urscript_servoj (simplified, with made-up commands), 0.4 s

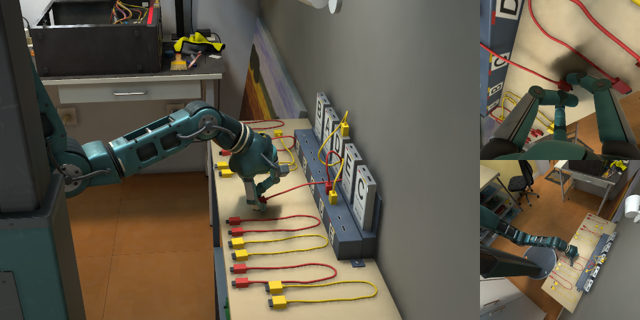R joints 70 8 97 -10 -50 -159, 238 -448 23, 16 -25 -95, -5 96 -26, 27, tips 0 22 124, 19 11 153, -19 11 152. Torso joints 670. Base. Camera -807 -291 688, 87 -9 -48, -10 -99 0
servoj([1.2216, 0.1339, 1.6971, -0.1730, -0.8708, -2.7682])
rq_move(208)
set_thumb([0.000, 0.022, 0.124])
set_index([0.019, 0.011, 0.153])
set_middle([-0.019, 0.011, 0.152])
set_torso([0.670])
set_base([0.000, 0.000, 0.0000])

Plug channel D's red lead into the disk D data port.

servoj([1.2219, 0.1338, 1.6982, -0.1729, -0.8717, -2.7687])
rq_move(244)
set_index([-0.007, -0.004, 0.138])
set_middle([0.006, -0.004, 0.138])
set_base([0.000, 0.000, -0.0001])
